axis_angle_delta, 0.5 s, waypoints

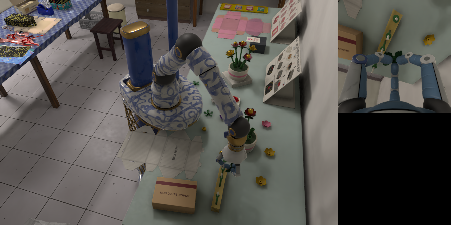R 548 -29 162, 3 0 -100, 84 54 3, 10, tips 0 -15 132, 11 7 132, -10 5 132. Base. Camera 892 -553 1085, -59 40 -70, 60 80 -5

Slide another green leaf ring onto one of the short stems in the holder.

position: -1.7 -3.1 0.1; rotation: -0.09 0.40 -0.91 3.6; gripper: 0.0; thumb: 0.0 0.3 -0.2; index: -0.3 -0.2 -0.1; middle: 0.2 -0.1 0.0
